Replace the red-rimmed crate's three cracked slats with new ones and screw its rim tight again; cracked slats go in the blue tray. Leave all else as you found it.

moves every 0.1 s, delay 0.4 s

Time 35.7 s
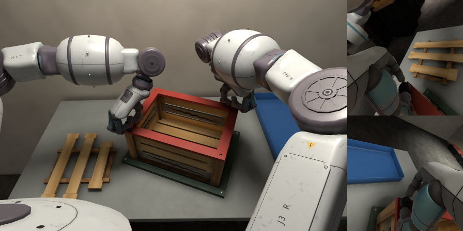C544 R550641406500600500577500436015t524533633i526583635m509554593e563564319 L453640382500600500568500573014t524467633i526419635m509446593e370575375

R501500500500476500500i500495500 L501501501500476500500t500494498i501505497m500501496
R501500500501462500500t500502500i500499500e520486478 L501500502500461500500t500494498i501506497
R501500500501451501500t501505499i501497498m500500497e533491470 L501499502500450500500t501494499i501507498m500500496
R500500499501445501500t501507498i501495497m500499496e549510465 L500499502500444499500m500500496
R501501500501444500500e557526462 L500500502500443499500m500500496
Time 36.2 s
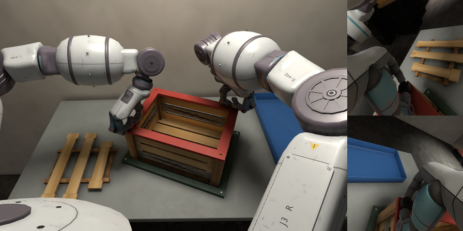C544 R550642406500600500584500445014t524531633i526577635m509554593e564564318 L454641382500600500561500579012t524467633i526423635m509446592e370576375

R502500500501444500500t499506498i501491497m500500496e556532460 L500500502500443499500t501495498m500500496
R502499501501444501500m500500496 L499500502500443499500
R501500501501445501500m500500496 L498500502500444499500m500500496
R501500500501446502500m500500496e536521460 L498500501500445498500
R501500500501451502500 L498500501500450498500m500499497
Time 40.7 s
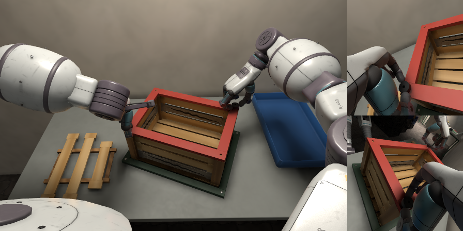C544 R550642408502600499403501477016t523531633i526581636m509555580e581582312 L452641383499600499521500402017t524469634i526419635m509444578e351550355

R500499499502539501500e510471468 L501499502500539498500m500501506
R501499499501537501500i500499500 L501499502500537498500
R501499499501536501500m500500501e492459479 L501499501500536498500
R499499500501535501500 L501499501500535498500
R499499499501533500500 L500499502500533498500
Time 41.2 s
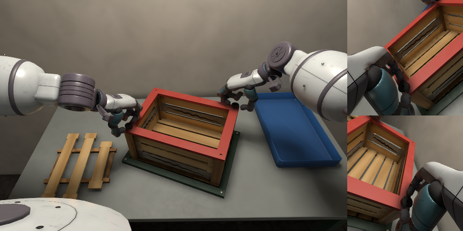C544 R551641408501600499417501556020t524530633i525587635m509554592e595572290 L452640384498600499441499419020t524470633i525413635m509445590e326565346

R500499499501528500500e483468493 L500499502500529498500
R500499499500525500500e497490494 L501500501500525499500
R501501499500524500500e503500496 L503500501499523500500
R501501500500523500500e500499498 L503500500499523500500
R500499500500524500500e497497501 L501500500499525500500
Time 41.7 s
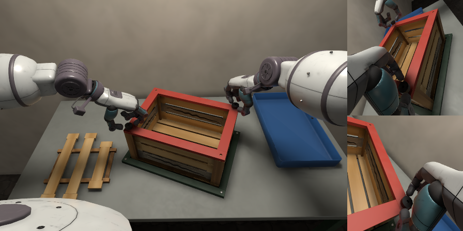C544 R551641408500600500465500594019t524530633i525586635m509554593e589550281 L453640384499600500405500469020t524470633i525413635m509446592e320574344

R499499499500528499500e494496504 L500500500500528500500
R498499499501531499500e494498508 L501500501500531500500
R500500499500533499500e496505512 L501501500499533500500
R501501500500540499500e498516520 L502500500499540500500
R500501499499548499500e497527531 L502501499500548500500
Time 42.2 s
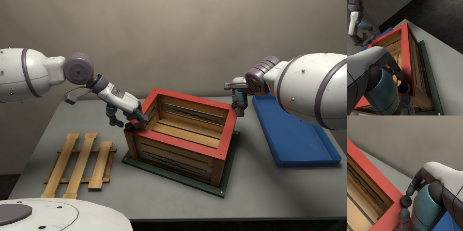C544 R552641407499600499503501600019t524530633i525586635m509554593e589548279 L454640384500600500400500508020t524470633i525413635m509446592e323579350

R499501499499553499500e491530539 L502501500500554501500
R498501499499555499500 L501501499500556501500
R497501499499556499500 L501500498500557501500e551500529
R496499499498557499500 L500500498500557502500e551493524
R496500498498557499500 L499500498500557502500
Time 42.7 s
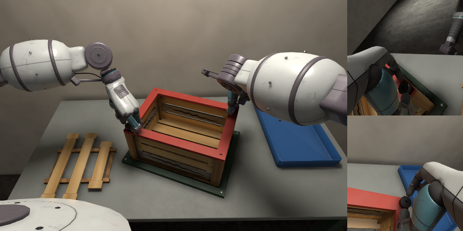C544 R552640407499600501572500569019t524530633i525586635m509554593e587554287 L454640383501600501435500576020t524470633i525414635m509446592e336582361

R497501499498556500500e463513538 L500499499501556502500
R498501499498547500500 L500500499501548502500
R497500500498535500500 L500500499501536502500e522491505
R497500500498521500500 L499500499501521501500
L499499499501508501500
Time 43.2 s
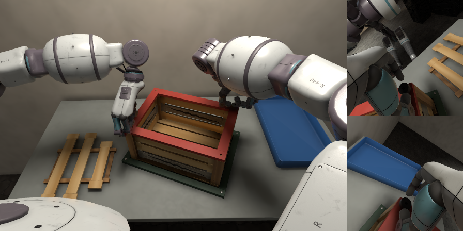C544 R551641406500600502597501476019t524530633i525586635m509554593e572559309 L454640382502600499531500595020t524470633i525413635m509446592e360581373

hold
hold
Rt500501500i500499500 L500501501i500501500
R500501499t500504500i500495500 Lt500496500i501504500
Rt500505500 L500502500i501505500
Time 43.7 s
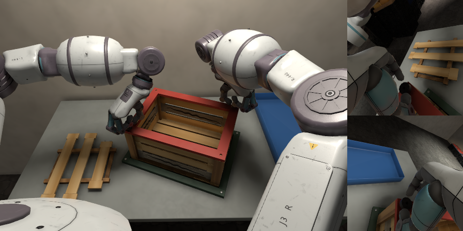C544 R550641406500600501577500436020t524530633i525586635m509554593e564564319 L454640382500600499569500572020t524470633i525413635m509446592e370578375

R500502500i500495500 L500502500501500500500t500496500i501505500
R500502500t500498500i500495500 Li500505500
Ri500495500 L500501500t500503500i500505501
R501502499i500495500 L500502500i500505500
R500502499499498500500t500500499i500499500 L500502500500498500500t500500499i500500499
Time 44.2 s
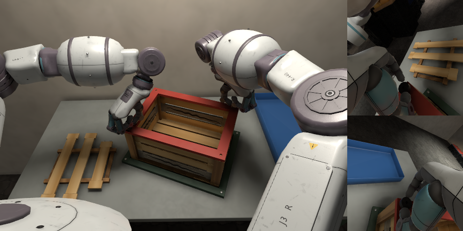C544 R550641406500600500577500437015t524533634i526582635m509554593e564564319 L454640382500600500569500573015t524467634i526418635m509446592e370578375

R500501500499489500500t500504499i500498499m500500499 L500501501500489500500t500496499i500502498m500500499
R501501501500477500500t501507498i501496498m500499496e509489488 L501501502500477500500t501493498i501504498m500501496
R502500500501462501500t501505499i501496498 L501500502500461500500t501493498i501506498
R502500499501450501500m500500496 L501500501500449500500i501507498m500500496
R502500499501445501500t500503498i501495497m500500496e546506465 L500500502500444500500m500500496
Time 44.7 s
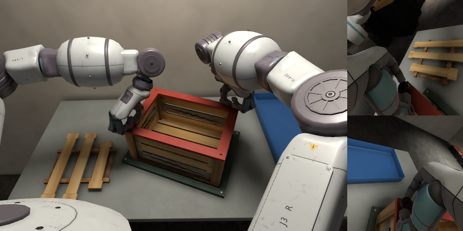C544 R550642406500600500578500437014t524530634i526577636m509554593e564565319 L453641382500600501568500573014t524469633i526422635m509446592e370578375

R502500500501444501500t499504498i501494497m500500496e555523462 L500500502500443499500t501494498m500500496
R501501501501443501500m500500496e558537461 L500500503500443499500m500500496
R501500501501443501500m500500496 L499500503500443498500m500500496
R501500501501445501500m500500496 L499499502501444498500
R501499501502446502500e537522459 L498500502501445498500t500495498m500499497
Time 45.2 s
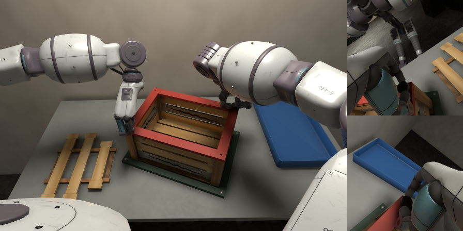C544 R551642406500600499599500512010t526535633i526578635m509554587e576561307 L454641383498600501494499600010t524465633i526422635m509447586e359578372

R500500501502451502500m500501497 L498500502500450498500
R501500501502456502500e522518473 L498499501500456498500
R500500501501460502500 L498500501501459498500m500499498
R500499501501463502500m500501499 L498500500501462499500
R500500501500465502500 L499499500501465499500e487486480
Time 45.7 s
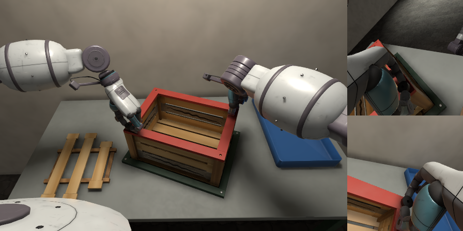C544 R552642407501600499544501590010t525535633i526578635m509554581e599575287 L454641384498600501413498549010t525465633i526422635m509446581e334577358

R500500502500467502500 L499500500501467499500
R500500502500467502500e501513504 L499500500501468500500
R500500501500468502500 L499500499501468500500
R500499501500468501500 L499500499501467500500e506477492
R500500501500467501500 L499500499501467500500e508484498
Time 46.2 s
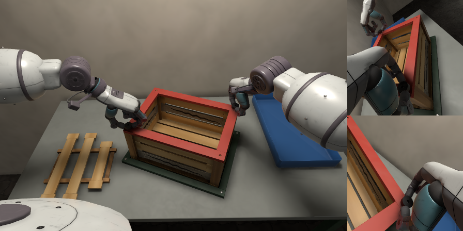C544 R551642407501600499483501599011t525535633i526578635m509555579e606585279 L453641384499600500401499488011t524465633i526422635m509445579e322572346

R499500501500465501500 L498500499500465501500e509495507
R499500501499464501500 L499500499501463501500e512506517
R499500501499461500500 L499501499501461501500e518512525
R499500501499456500500 L499501499501456501500e528512533
R499500500499451500500 L499501498500450501500e542498535
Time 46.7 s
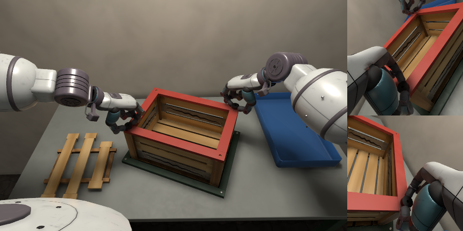C544 R551642408500600501427500568011t525535633i526578635m509555579e605593284 L453641384500600500429500430011t524464633i526422635m509445579e323561341

R499500500499447500500t498502499i501492497 L499501498500446501500e557481532
R500499500498447500500 L500500498500446502500
R500500500498456500500e458498540 L500500498501456503500e555477521
R500500500498467499500i501493497 L500500499500467503500
R500499499499473498500 L499500499500473502500
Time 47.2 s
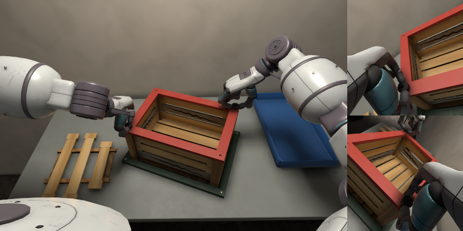C544 R550642408500600501400500506011t525536633i526578635m509555579e595600301 L452641384501600500491500400011t524464633i526422635m509445579e335565353

R500500499499475498500e476484518 L500501499500474501500
R500500499499475499500i501492496e475466514 L500501499500474501500e527487504
R499499499499475499500t499500500i501495498 L499500499500474501500
R501499499500479499500t499501499i501494497e475462509 L500500499500479501500
R501500500500489499500t499500499
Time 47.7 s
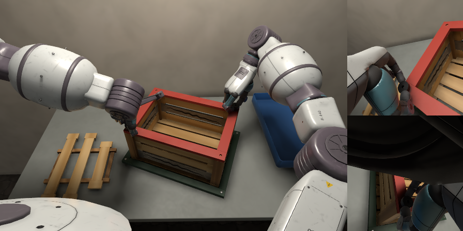C544 R549642407499600501424500435011t524535633i526578635m509555579e578600319 L452641383500600501563501423011t525465633i526423635m509445579e359555361

R501499500500497499500i501495498 L499500500499497500500
R501500500t500501499i501494497
hold
Rt500503499i501493497
Rt500501500i500496499 Lt500497499i501504499
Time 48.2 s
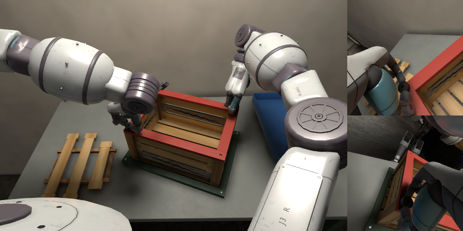C544 R549642407499600500449500414011t523535633i526578635m509555579e567584324 L452641383499600501585501448011t525465633i526423635m509445579e370551363

R501498500t500500499i500499500 Lt500499500i500501500
R501498500500505500500t500499500i500501500 L499499500500506500500t500501500i500499500
R501498501500516500500t500499499e508498495 L499499500500517499500
R501498501500530500500t500498500i500501499 L499499501500530499500t500501499i500499499
R501498501500544499500t500498500e532496476 L499499501500544499500t500501499i500499499e456512489
R501499501500553500500t500495500i500503499e542494466 L499499501500554500500t499505501i499495500
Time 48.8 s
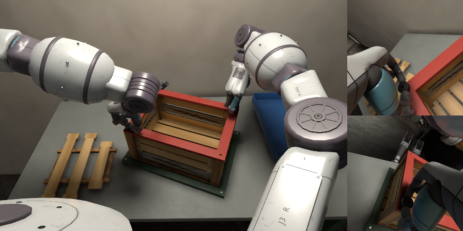C544 R549642407500600500449500414012t523534633i526579636m509555579e567584324 L452641383499600500585501448012t525465634i526422635m509445579e370551363

R501499501500555501500t500497500i499504499e548498458 L499499501500557499500t499506501i499492500m500501506
R501499500500554501500t500499500 L499499501500555499500t499504500m500502509
R501499500501551501500i499503500m500499503 L500499501500552499500t500500499i500497500m500502509e441529473
R501498500501549502500t501501501m500499507 L501498501501549498500t500498499m500500508
R501498499501545502500i500501501m500498509e526481457 L501498501501546498500
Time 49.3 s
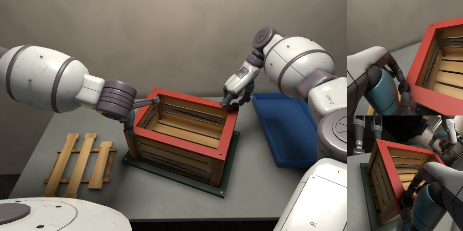C544 R550641408502600500410501456016t523531633i526581635m509555579e578582315 L452641383499600500542500409016t525468633i526419635m509445579e354555359

R501498499501542501500m500499509 L500499501500543498500m500499504
R500498500502540501500m500500507e509468467 L500499502500540498500
R500500499502538501500 L500499502500538498500
R500499499501536500500e491456479 L501499502500537499500e488519496
R500499499501535500500m500501501 L501499501500536499500
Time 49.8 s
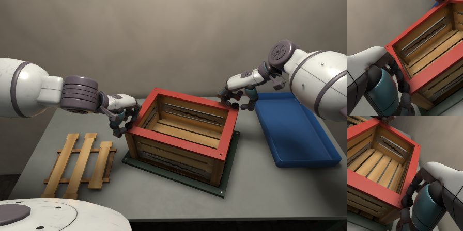C544 R551641408501600498409501542019t523530633i525586635m509554585e596577293 L453640384498600500456499410020t525471633i525413635m509446591e327569349

R499499500501532500500 L501500501500533499500
R499499499501528500500e480466495 L501500501500528498500
R499499499500525500500e492485496 L501500501500525499500
R500500499500524500500e499496497 L501500501500524500500
R501500500500525500500e499498500 L502499501500525500500
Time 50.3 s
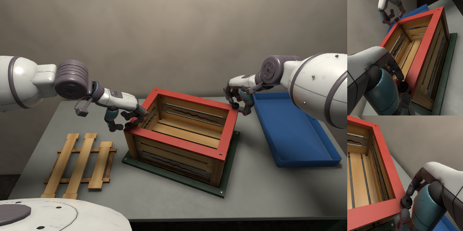C544 R552641408500600499460501591019t524531634i525586635m509554592e593556281 L453640384499600500407499463020t525470633i526413635m509446593e319578346

R500501499500528499500e496497503 L501500500499528500500
R499499500500530499500e493497507 L501500500499531500500
R498499500500531499500e494501510 L501501500500532500500
R499500499500537499500e497512517 L502501500500537500500
R500500499500546499500e498523527 L502500500500546501500
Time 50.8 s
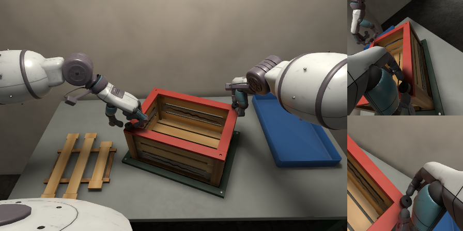C544 R552641407499600499505501600019t524531634i525586635m509555593e589548279 L453640384500600501400500509020t525470633i526413635m509446593e322582350

R500501499500553499500e495532537 L502501499499553502500
R499501499499555499500 L502501499499556502500
R497502499498556499500 L501501499500557502500e551500530
R495499499498556498500 L499500499500557501500e551494525
R495499499498556498500 L498500498500557502500
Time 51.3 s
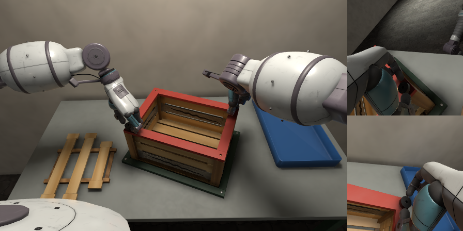C544 R552640406499600501568500574019t524531634i525586635m509555593e587552286 L454640384501600501430500572020t525470633i526413635m509446593e334585360

R497501499498556499500 L500500498501557502500
R498501499498551500500 L501500499501551502500e535488510
R498501499498540500500 L500500499501540502500e526482504
R497500499498525500500 L499499499501525502500
R497499499498511500500 L498499499501511502500
